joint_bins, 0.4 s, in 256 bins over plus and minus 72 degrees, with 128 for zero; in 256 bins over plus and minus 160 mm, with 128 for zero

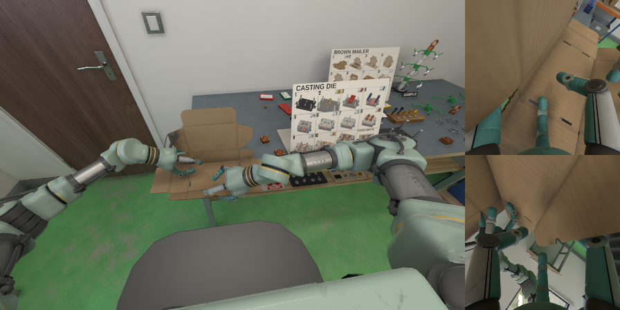R joints 71 41 -97 131 -151 50 92, 401 7 60, 26 69 -67, -96 12 -25, 58, tips 0 -35 146, 34 22 147, -30 18 147. L joints 55 43 -67 93 -94 53 -101, 543 81 40, 20 -78 -59, -54 -59 60, 52, tips 0 34 147, 30 -18 147, -29 -17 147. Torso joints 327. Base. Head -8 48. Camera 97 -13 560, 66 -9 -74, -14 -99 0

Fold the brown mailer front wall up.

131 121 135 117 130 145 141 80 128 128 128 126 125 127 128 128 128 128 128 128 128 128 128 128 138 128 128 128 128 129 128 128 128 128 129 128 128 128 128 128
